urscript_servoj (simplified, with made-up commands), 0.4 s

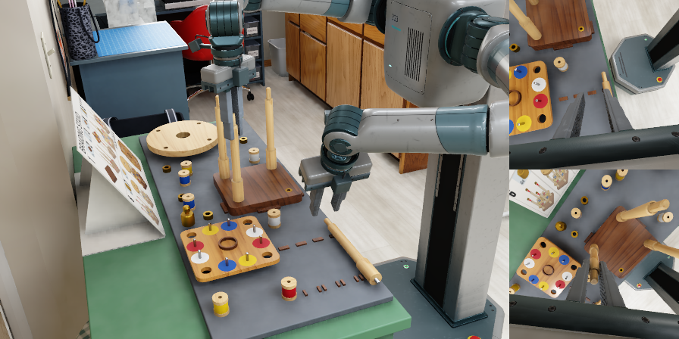R joints 102 2 -94 74 -77 90 131, 629 91 226, 0 0 -100, -85 -52 0, 19. L joints 96 70 -104 113 -67 67 -57, 500 312 120, -7 -46 -89, -100 7 4, 37. Torso joints 735. Base. Camera 916 1204 749, -25 -84 -48, -95 31 -5
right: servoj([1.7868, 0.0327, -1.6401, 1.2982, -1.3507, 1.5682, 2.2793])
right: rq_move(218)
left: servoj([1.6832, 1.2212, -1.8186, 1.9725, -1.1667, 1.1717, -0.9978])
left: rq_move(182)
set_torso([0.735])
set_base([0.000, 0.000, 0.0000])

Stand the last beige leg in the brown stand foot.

right: servoj([1.7973, 0.0317, -1.6600, 1.2991, -1.3332, 1.5546, 2.5563])
right: rq_move(194)
left: servoj([1.7493, 1.2334, -1.8798, 2.1702, -1.5102, 1.3279, -0.6718])
left: rq_move(188)
set_base([0.000, 0.000, 0.0004])
